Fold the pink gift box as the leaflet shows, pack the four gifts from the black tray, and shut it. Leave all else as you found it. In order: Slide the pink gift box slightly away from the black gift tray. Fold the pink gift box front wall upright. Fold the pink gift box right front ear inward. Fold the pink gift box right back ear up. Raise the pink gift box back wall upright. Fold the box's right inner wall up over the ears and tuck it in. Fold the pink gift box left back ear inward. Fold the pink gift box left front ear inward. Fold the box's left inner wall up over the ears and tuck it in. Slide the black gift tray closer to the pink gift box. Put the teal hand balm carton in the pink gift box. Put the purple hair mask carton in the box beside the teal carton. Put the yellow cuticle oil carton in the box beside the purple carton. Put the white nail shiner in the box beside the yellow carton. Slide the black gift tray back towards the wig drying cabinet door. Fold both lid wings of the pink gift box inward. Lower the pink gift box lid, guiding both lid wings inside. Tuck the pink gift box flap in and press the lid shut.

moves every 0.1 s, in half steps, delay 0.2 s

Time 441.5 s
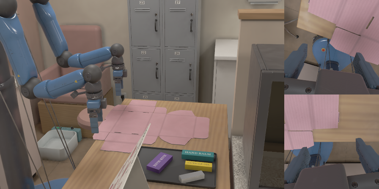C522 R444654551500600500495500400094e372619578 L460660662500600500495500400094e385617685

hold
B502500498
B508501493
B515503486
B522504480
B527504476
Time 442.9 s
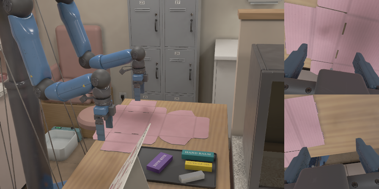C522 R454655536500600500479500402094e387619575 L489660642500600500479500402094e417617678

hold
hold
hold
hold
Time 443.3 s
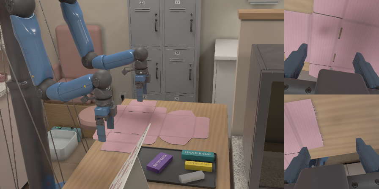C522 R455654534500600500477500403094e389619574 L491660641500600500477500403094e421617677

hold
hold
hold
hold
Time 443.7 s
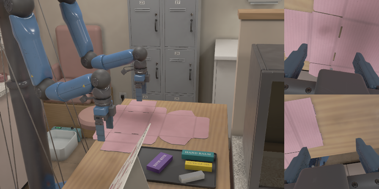C522 R455654534500600500477500403094e389619574 L491660641500600500477500403094e421617677

hold
R518510537499500496500 L487498506502514496470
R538524575498500494500 L476500509505528491500
R542528589498500494500 L472500513507534489500
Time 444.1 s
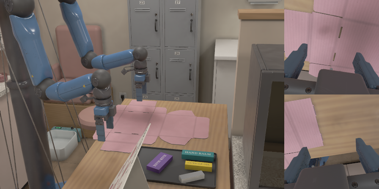C522 R455655535501600500477500403094e389619574 L490659641501600500476500403094e421617677

R541526591499500493500 L473498514505534491500
R541526588500500490500 L472498513505532491500
R543526587500500490500 L472500510508532491500
R543526587499500493500 L472500510508534491500
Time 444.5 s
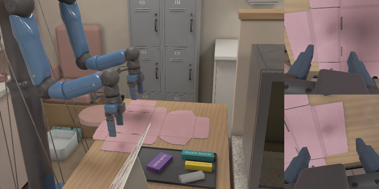C522 R465661555506600498477499403094e387619579 L484659644509600503452507412064e413619680

R543528587499500493500 L473500512507534489500
R543528587498500491500 L473500512505532491500
R544526588500500490500 L472500513505532491500
R543528587501500492500 L472500513505532491500
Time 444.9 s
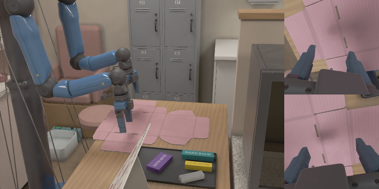C522 R474667574511599497477499403094e388619582 L478659646518598505433516428064e404620685

R537534576499500493500 L472500513507532489500
R522544546 L473498512507534489500
R508550516 L475498510506532492500
R501532502 L484500506503518495500
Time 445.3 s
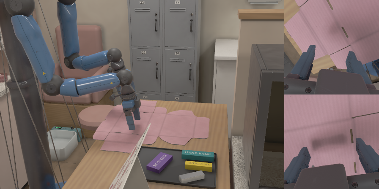C522 R483674591517599495477499403094e393618586 L472659649527596504418525448064e394621691

hold
hold
hold
hold
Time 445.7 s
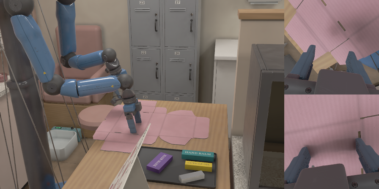C522 R483679592517598496477500403093e394618586 L469659650530595503414529458064e389620695

hold
L502500499
L504500499
hold
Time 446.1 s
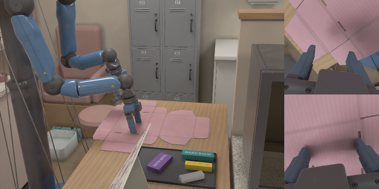C522 R483679592517598496477500403093e394618586 L469659650530595503414529458064e389620695

hold
hold
R500514503 L488500505503514497500
R503518510 L476500509506530492500
R507520528 L473500512507534489500
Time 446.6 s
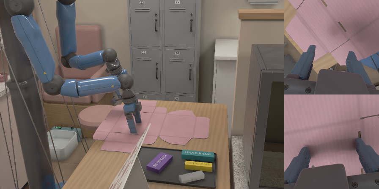C522 R483679592517598496477500403093e394618586 L470659650530595503414529458064e389620695

R512520542 L476500512505534491500
R515520550 L479502515505534491500
R516520551 L479504515505532491500
R515520550 L477502513505532491500
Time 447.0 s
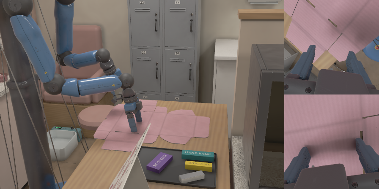C522 R484679596517598496477500403093e396617587 L463659652537593499409536481064e381618702

R511520545 L479500512506534492500
R509520529 L477500513506534492500
L478502511505530491500
L488500507502518493500
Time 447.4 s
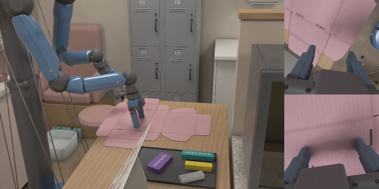C522 R488679606517598496477500403093e400616590 L457659655543590493410543506064e372614710

hold
hold
L504502499
hold
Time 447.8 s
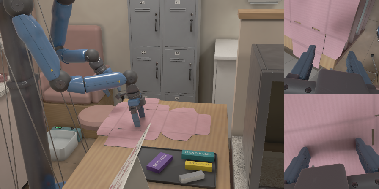C522 R488679607517598496477500403094e401616591 L454659657546588489414548520064e366611715

R500516503 L503506497
R498490501 L498524478501500502500
R496466495 L493542457
R494464477499502498500 L491550445500502500500
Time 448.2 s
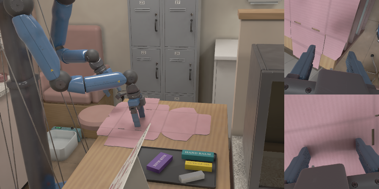C522 R488679607517598496477500403094e401616591 L454659656546588489414547520064e367611715

R485486463500504500500 L490550446
R486514470 L497548458
R493534485 L507548474
R499538496 L517548486500500503500
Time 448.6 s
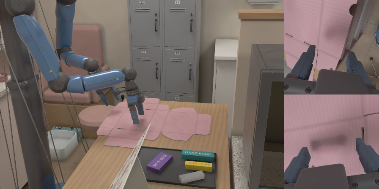C522 R486673604517599496476500403094e398617589 L452670646546588489414547521064e377614716

R502530499 L522542492
R501520502 L526522494
R500520500500500500500 L529498494
L526472494
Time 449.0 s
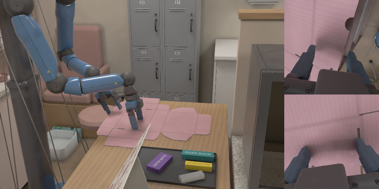C522 R485679601517598496476500403094e397617589 L455680641545589489414546521064e380616710

L522454495501500502500
R500520500 L529446491501500504500
L540448488502500509500
L550456485503500513500
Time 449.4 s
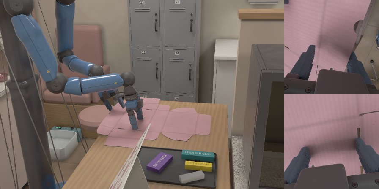C522 R485679602517598495475500403094e397617589 L459675641544589490413545522065e381617707

L556466483504500517500
L563480482505498525500
L564492484506498529500
L563504485507500531500
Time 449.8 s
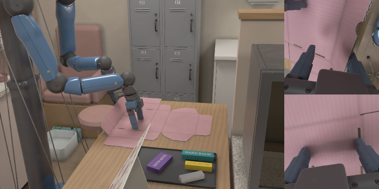C522 R486679602518598496475500403094e398617589 L467666638534594492409535523065e389620696

L561514486509500529500
L557528487508498525500
L548538489505498522500
L539548491503500516500
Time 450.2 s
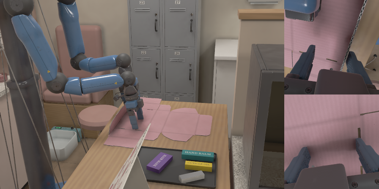C522 R486679602518598496475500403094e398617589 L480667635512599497404512525065e408620681

L531550493504500507500
L523544497
hold
hold
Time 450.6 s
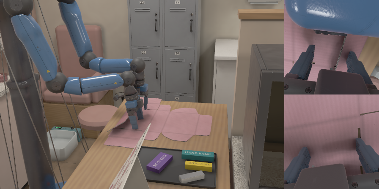C522 R486679602518598495475500403094e398617589 L486673633497600500403497524066e421616674

hold
hold
hold
hold
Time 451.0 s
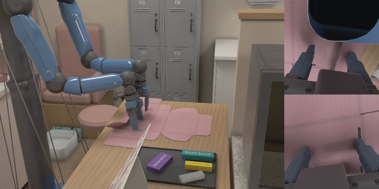C522 R485679602518598495476500403094e398617589 L487674633495600501403495524066e422616674

L510520500498500491481
L495502504
L479482507499500493463
L466476510
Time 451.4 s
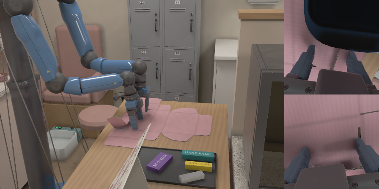C522 R485679602518598496476500403094e398617589 L487675633496600500403496525065e422616674

L459478510
L453490512
L448504512
L448510512
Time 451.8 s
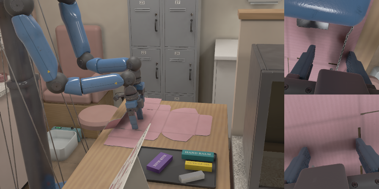C522 R485679602517598496476500403094e398617589 L481670635500600500403500525064e414618678

R497512497500500500460 L452510511501500502463
R492474494500500500460 L469508507
R484432490500500500460 L487504503
R480418488
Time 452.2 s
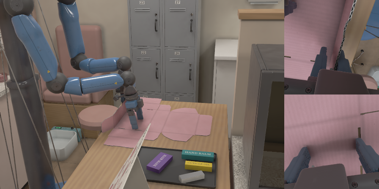C522 R485679602517598496476500403094e397617589 L469671638500600500403500525014e405620683

R464438488500500500460
R439456486500500500460 L496502501
R412470481499500498460
R398480477499500498463
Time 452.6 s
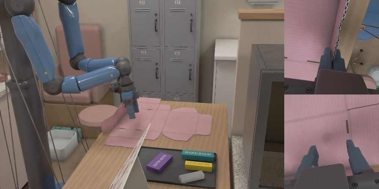C522 R481664599518598496476500403051e392618587 L468671638500600500403500525007e403620684

R393484477499500498500
R393486477499500498500
R397490479499500498500
R428504484 L500510500
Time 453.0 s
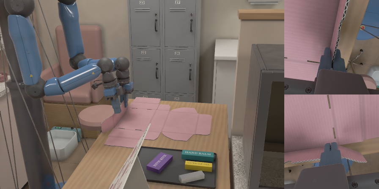C522 R459659595519598495476500403000e372621584 L467671638500600500403499525007e403620685

R460526492 L500518500
R483562496501500504500 L500520500
R495588497501500507500
R499562496
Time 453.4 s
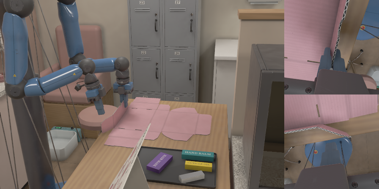C522 R443660592521598495476500403000e354619580 L467671638500600500403500525007e403620684

R502522496501500502500
L498520501
hold
hold
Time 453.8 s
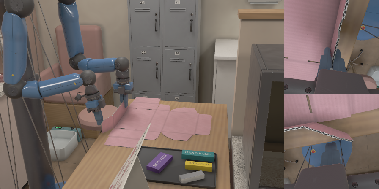C522 R442672591517598496476500403000e353618581 L468671638500600500403500525007e403620684

R503500500
R506500501
hold
R506500501
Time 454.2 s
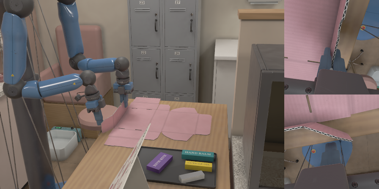C522 R441672591517598496476500403000e353618581 L468671638500600500403500525007e403620684

hold
hold
hold
R525502474
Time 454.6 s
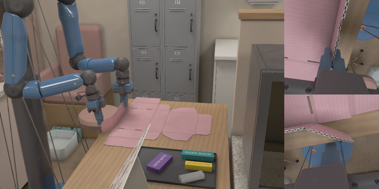C522 R442672591517598496476500403000e353618581 L468671638500600500403500525007e403620684

R549502452500500503500
R560500453501502504500
R565500465502502506500
R569498487502500509500
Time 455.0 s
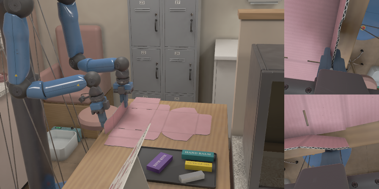C522 R448672585516599496476500403000e358619583 L467671638500600500403500525007e403620684

R573498510502500512500
R568498535502500512500
R554498554502500512500
R531500563504500515500
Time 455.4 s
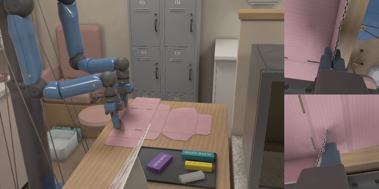C522 R463672584509600498475500403000e376621584 L468671638500600500403500525007e403620684

R512500565505500519500
R489500566505500519500
R474502560506500516500
R481502536
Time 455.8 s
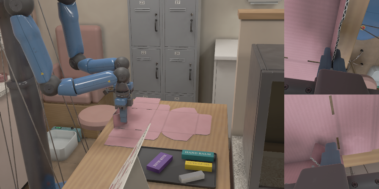C522 R468672598497600500475500403000e391619586 L468671638500600500403500525007e403620684

R495500512
R500502500501500502500
hold
hold
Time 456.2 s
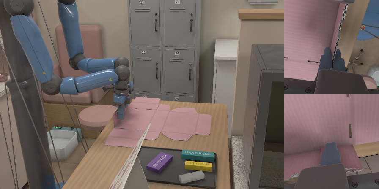C522 R465672604492600502475500403000e392619588 L468671638500600500403500525007e403620684

R503496497500500500540
R509472495500500500540
R518448488502500499540
R532446461509500492540
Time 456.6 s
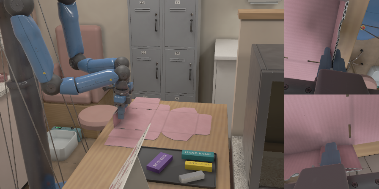C522 R465671604491600502475500403000e392618587 L468671638500600500403500525007e403620684

R543458436519500485539
R550472425523502484500
R554484424524502485500 L498518501
R558502429528500487500 L498510501498498501500
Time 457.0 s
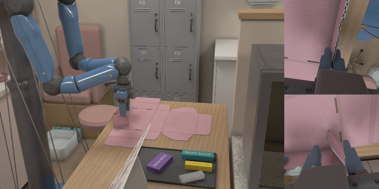C522 R472660594499599512475512404053e394618585 L468671638500600500403500525007e403620684

R560516435531500490500 L500502503495498504500
R563522438532500492500 L500492503493500504500
R561524439532500492500 L500482503493500504500
R558524442532500492500 L500478503494500502500
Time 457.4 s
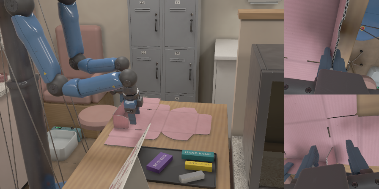C522 R485661578508594534477535409056e401616578 L467671638499600499403499524007e403620685

R553526448529500491500 L498478501496500501500
R536540468518502493500 L500486500497500500500
R518552493506502498500
R508538516 L500500500498500501500
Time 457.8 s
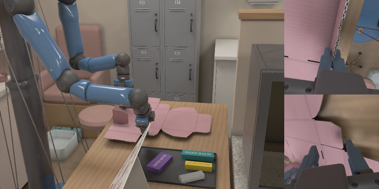C522 R497667566513583555480556420056e415608566 L467666639498600495403499525007e402620685

R506514529
R507500533
R507498531 L498502501
R502500519 L499512498502500499500
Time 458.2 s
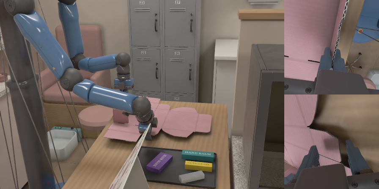C522 R499673570514582556480557421056e419606565 L468666639498600494403499525007e403620685

R501498507 L499526498506498498500
R503480516496500501500 L499532496507500499500
R507458531490500503500 L499530496507502499500
R510456544481500505500 L499520498504502499500
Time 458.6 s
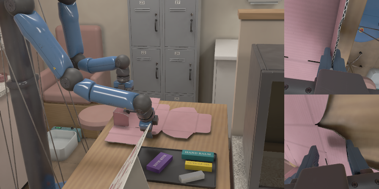C522 R500673573514582555479557420057e419606567 L467670639499600497403499524007e402620685

R513468551472500507500
R516484551468500508500
R517496549468500508500
R517508549468500508500
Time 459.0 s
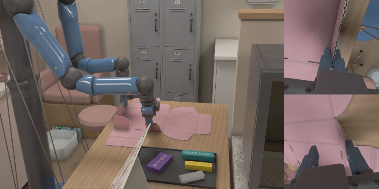C522 R502664583510591540477541412056e418608574 L467671638500600499403500524007e403620684

R515516550468500508500
R515528550469500510500
R515538547471500509500
R515548540478500505500
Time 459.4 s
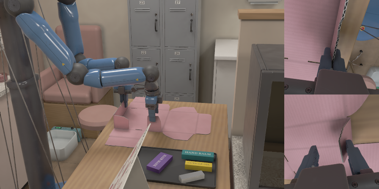C522 R505666594504599516475516404056e423606583 L467671638500600500403500524007e403620684

R510554531485500504500
R506538516491500502500
hold
hold
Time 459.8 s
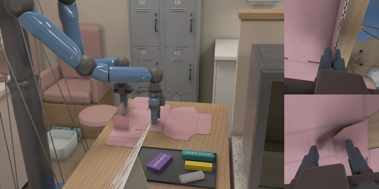C522 R507676603499600500475500403056e431599591 L467671638500600500403500524007e403620684

hold
hold
R502498499501500502460
R505466496501500502460
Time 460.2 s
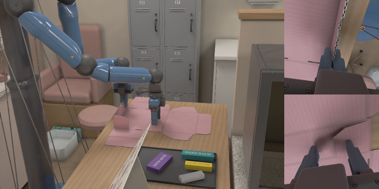C522 R507677603500600500475500403056e431599592 L467671638500600500403500524007e403620684

R508432494500500500460
R514438483500500497500
R524462470499500496460
R542478450496500493462
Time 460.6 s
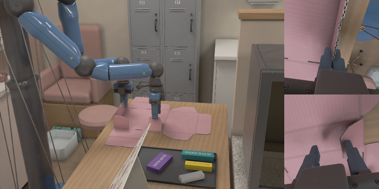C522 R508667602500600500475500403045e430600591 L467671638500600500403500524007e403620684

R552488434497500490500
R542502432498500491500
R526514440
R507528445
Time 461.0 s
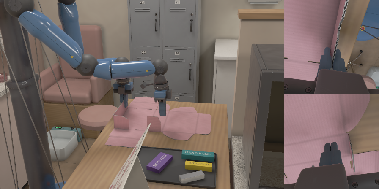C522 R517663590506600498475500403000e433597588 L467671638500600500403500524007e403620684

R496534449499500498500
R496528467
R501512489
hold
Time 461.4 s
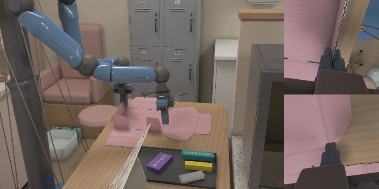C522 R517669578508600498475500403000e435596582 L467671638500600500403500524007e403620684

hold
R494502505500498500500
R484502508502496499500
R478488508501498494500
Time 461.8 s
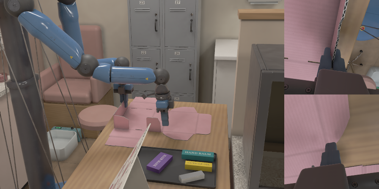C522 R517669578508600498475500403000e435596582 L467671638500600500403500524007e403620684

R475472508498500491500
R468468508497500490500
R464472509497500490500
R459480510498500491500
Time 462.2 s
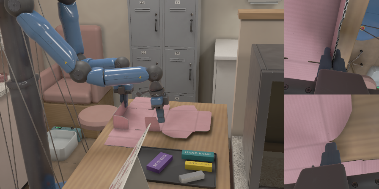C522 R512665580514599497477500403000e426603583 L467671638499600500403499525007e403620684

R456486510498500491500
R452490511498500491500
R450496512499500493500
R450504512499500493500
